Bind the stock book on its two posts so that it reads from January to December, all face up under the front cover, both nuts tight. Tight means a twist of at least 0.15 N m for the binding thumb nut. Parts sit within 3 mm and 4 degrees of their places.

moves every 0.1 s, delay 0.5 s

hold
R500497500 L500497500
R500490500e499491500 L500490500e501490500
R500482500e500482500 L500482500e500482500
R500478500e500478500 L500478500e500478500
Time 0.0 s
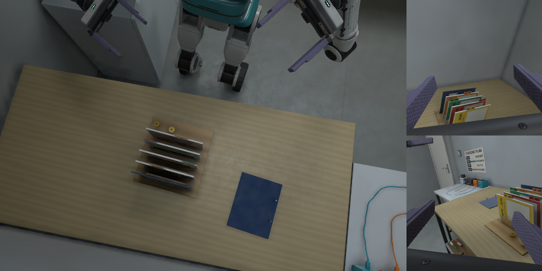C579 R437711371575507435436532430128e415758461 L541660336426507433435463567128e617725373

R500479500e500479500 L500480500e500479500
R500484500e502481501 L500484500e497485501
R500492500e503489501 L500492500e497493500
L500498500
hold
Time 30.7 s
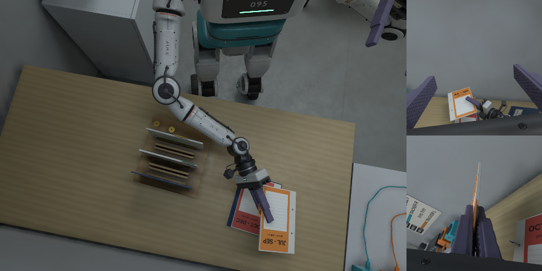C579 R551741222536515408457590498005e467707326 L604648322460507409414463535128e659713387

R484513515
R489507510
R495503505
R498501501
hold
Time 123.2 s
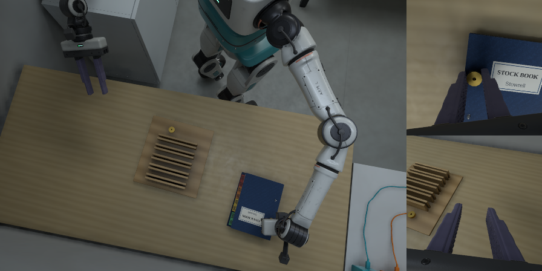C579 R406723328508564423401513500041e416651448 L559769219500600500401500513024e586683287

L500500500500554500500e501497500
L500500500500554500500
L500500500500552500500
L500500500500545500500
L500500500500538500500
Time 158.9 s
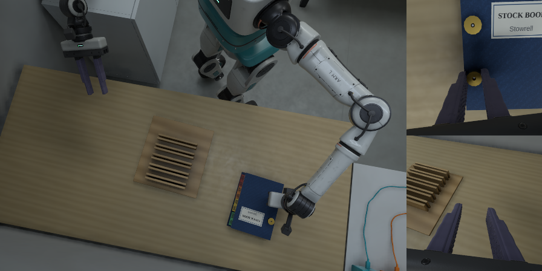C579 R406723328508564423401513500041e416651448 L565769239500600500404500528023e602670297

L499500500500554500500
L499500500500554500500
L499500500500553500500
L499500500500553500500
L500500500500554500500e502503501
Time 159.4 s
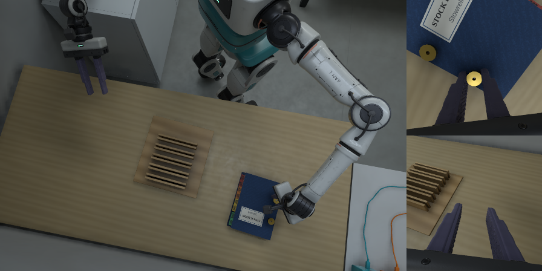C579 R406723328508564423401513500041e416651448 L565769239500600500472500596023e602671297

L500499500500554500500
L500499500500553500500
L500499500500553500500
L500499500500554500500
L500499500500550500514
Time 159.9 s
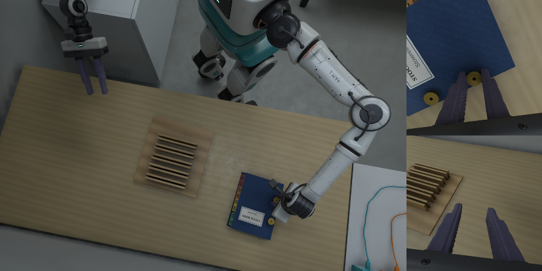C579 R406723328508564423401513500041e416651448 L565769239500600500566500575023e602671297

L500499500500531500510
L500499500500511500500
hold
hold
hold
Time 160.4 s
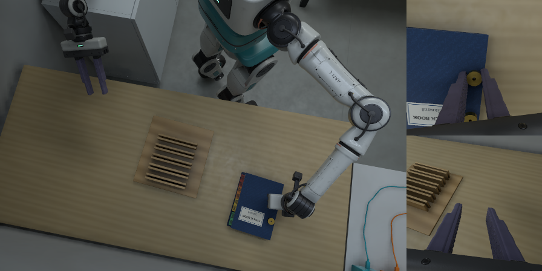C579 R406723328508564423401513500041e416651448 L565769238500600500599500484023e602671297

L500500500500496500500
L500500500500478500500
L500500500500458500500
L500500500500449500500e501503500
L500501500500447500500
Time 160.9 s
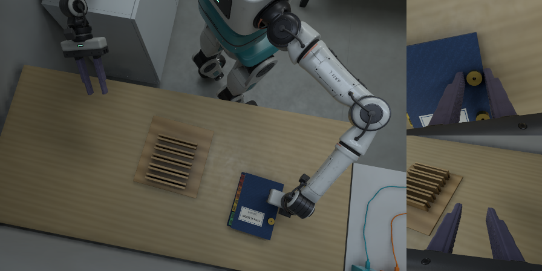C579 R406723328508564423401513500041e416651448 L565769238500600500594500466033e602671297

L500500500500447500500
L500500501500447500500
L500500500500447500500
L500500500500447500500
L500500500500447500500
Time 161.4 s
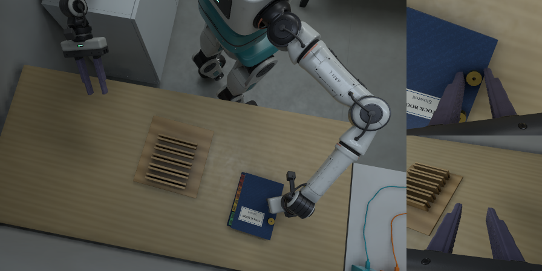C579 R406723328508564423401513500041e416651448 L565769238500600500596500528033e602671297

L500500500499447500500
L500500500499447500500
L500500500500447501500e501502500
L500500500500447501500
L499500500500448500500
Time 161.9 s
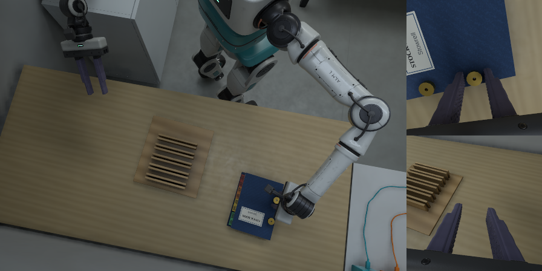C579 R406723328508564423401513500041e416651448 L565769239500600501529499596033e602671296

L500500500500448500500
L500500500500447500500
L500500500500447500500
L500500500500447500500
L500500500500447500500e501503500
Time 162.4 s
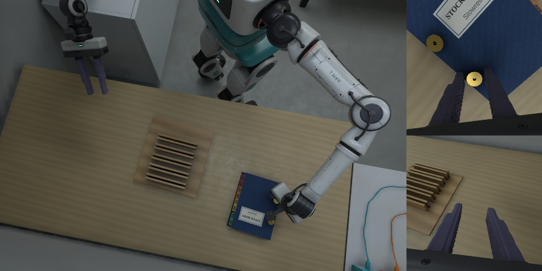C579 R406723328508564423401513500041e416651448 L565769238500600500435500576033e602671297

L500500500500447500500
L499500500500447500500
L500500501500451500500
L500500500500470500500
L501500500500489500500
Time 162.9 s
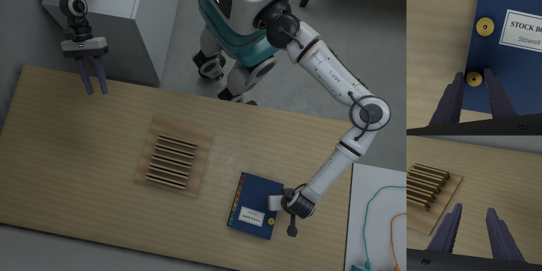C579 R406723328508564423401513500041e416651448 L565769238500600500401500486033e602670296

L500500500
L500500500500500500467
hold
hold
hold
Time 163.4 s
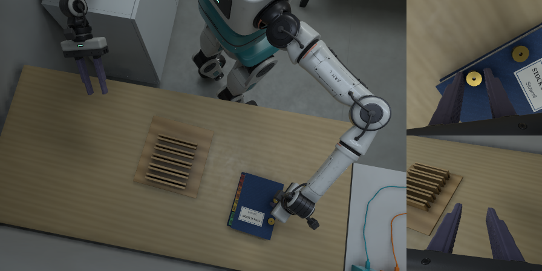C579 R406723328508564423401513500041e416651448 L565769239500600500439500421033e602670297

hold
hold
hold
hold
L500500500500521500500
L500500500500542500500
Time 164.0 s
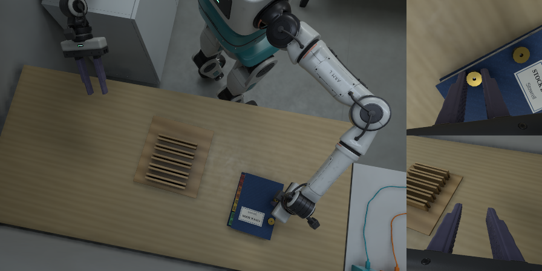C579 R406723328508564423401513500041e416651448 L565769239500600500439500421023e602670297

L500500500500549500500
L500500500500549500500
L500500500500549500500
L500500500500549500500
L500500500500549500500
L500500500500549500500e502504501
L500500500500550500500
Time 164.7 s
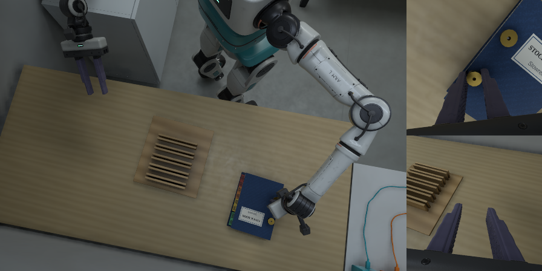C579 R406723328508564423401513500041e416651448 L565769239500600500409500459023e602670297

L500500500500550500500
L500500500500549500500
L500500500500549500500
L500500500500549500500
L500500500500549500500
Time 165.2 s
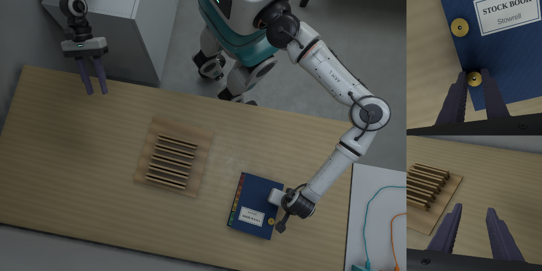C579 R406723328508564423401513500041e416651448 L565769239500600500412500548023e602671297

L500500500500549500500
L500500500500548500500
L500500500500543500500
L500500500500537500500
L500500500500534500500
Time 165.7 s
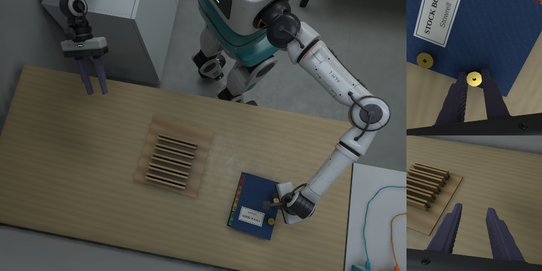C579 R406723328508564423401513500041e416651448 L565769239500600501487500599023e602671297

L500500500500533500500e502503501
L500500500500533500500
L500500500500532500500
L500500500500520500500
L500500500500508500500
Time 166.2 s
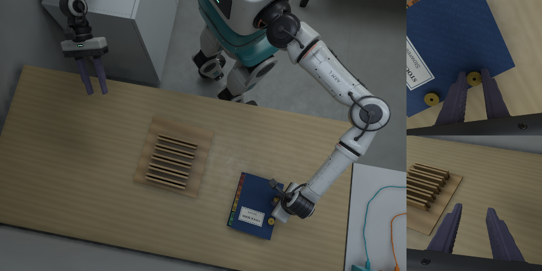C579 R406723328508564423401513500041e416651448 L565769239500600500564499577023e602671296

hold
hold
L500500500500501500515
hold
hold
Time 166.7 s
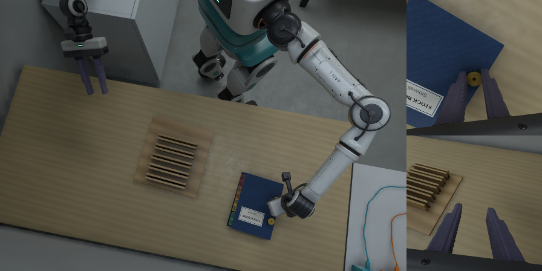C579 R406723328508564423401513500041e416651448 L565769239500600500594500534023e602671297

hold
hold
hold
L500496500
L500492500
L500486500498499500500
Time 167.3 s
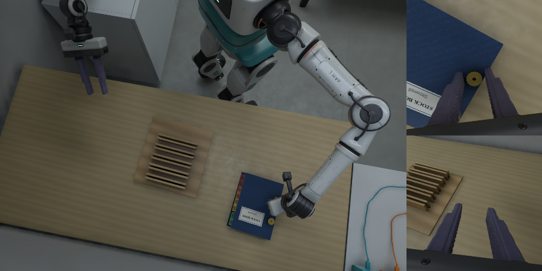C579 R406723328508564423401513500041e416651448 L565769239500600500595500532038e602671297

L500480500496497500500
L500476501493496501500
L499475503491495501500
L499475505489493501500
L499476506487493501500e519489523
L499476508487493501500e517489523
